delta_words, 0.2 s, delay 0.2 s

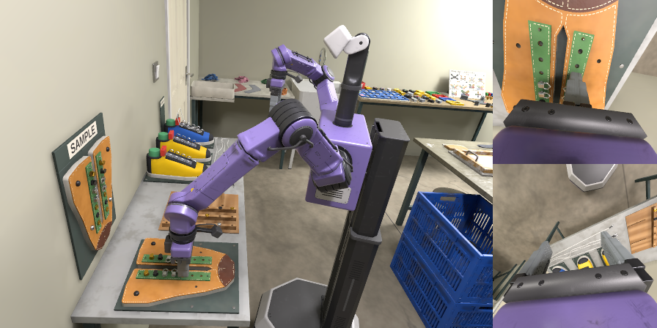R 155 389 1341, 0 100 0, -25 0 -97, 94. L -121 674 647, 0 100 0, 4 0 -100, 0. Base. Camera 707, 4 45 89, 100 -8 0

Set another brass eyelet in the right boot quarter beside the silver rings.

R left 1 L left 1 up 23 away 33 tipaway 0 open 24 B500500500
